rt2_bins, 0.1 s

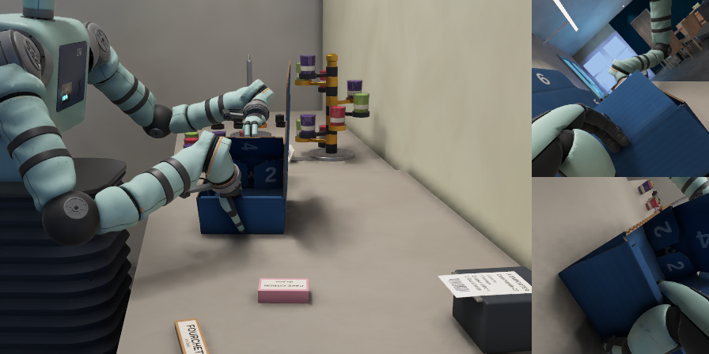R 455 -85 17, 29 -1 -96, 5 100 0, 4, tips 12 30 104, 18 47 104, 3 48 104. L 458 181 111, -5 -46 -89, -10 89 -45, 41, tips 12 -8 104, 18 -60 104, 3 -64 103. Base. Camera 560 -1439 464, -4 97 -25, 100 3 -2

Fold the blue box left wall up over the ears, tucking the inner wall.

0 128 128 128 128 128 128 255 128 128 128 128 128 128 129 130 128 129 123 125 136 123 124 94 128 128 128 127 127 128 128 127 128 128 128 128
